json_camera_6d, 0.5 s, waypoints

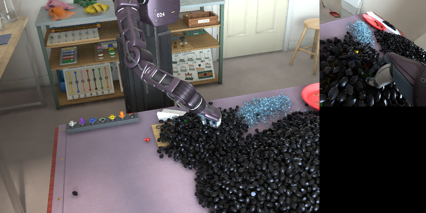R 189 73 1269, 6 76 64, 100 -6 -2, 7, tips 12 25 105, 13 53 106, 5 37 62, -8 34 55, -18 33 50. Base. Camera 733, -7 -87 -49
{"arm": {"position": [0.189, 0.073, 1.269], "rotation": [-0.024, -0.642, 0.766, 0.998, -0.063, -0.022], "gripper": 0.007, "thumb": [0.012, 0.025, 0.105], "index": [0.013, 0.053, 0.106], "middle": [0.005, 0.037, 0.062], "ring": [-0.008, 0.034, 0.055], "little": [-0.018, 0.033, 0.050]}, "base": [0.000, 0.000, 0.000]}

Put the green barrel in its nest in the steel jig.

{"arm": {"position": [0.190, 0.077, 1.271], "rotation": [-0.104, -0.645, 0.757, 0.994, -0.098, 0.053], "gripper": 0.008, "thumb": [0.012, 0.025, 0.105], "index": [0.012, 0.056, 0.106], "middle": [0.005, 0.037, 0.062], "ring": [-0.008, 0.034, 0.055], "little": [-0.018, 0.033, 0.049]}, "base": [0.000, 0.000, 0.000]}
